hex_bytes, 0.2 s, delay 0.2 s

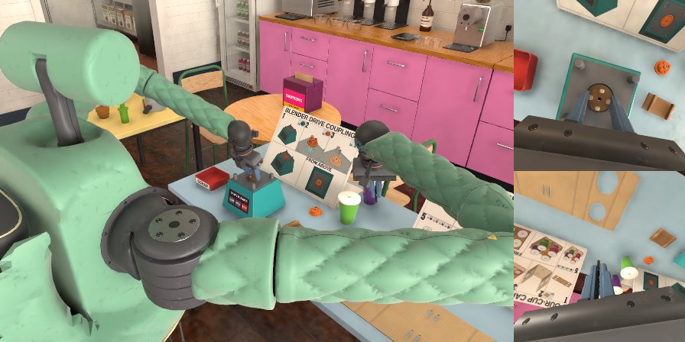R 329 656 973, 23 95 23, -95 16 27, 4. L -25 800 1313, 22 95 24, 74 0 -68, 37. Base. Camera 946, -1 51 86, 100 1 0

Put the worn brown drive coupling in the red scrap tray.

8017FC803800800800FFF85773671C81C7FF7B2C12800800800
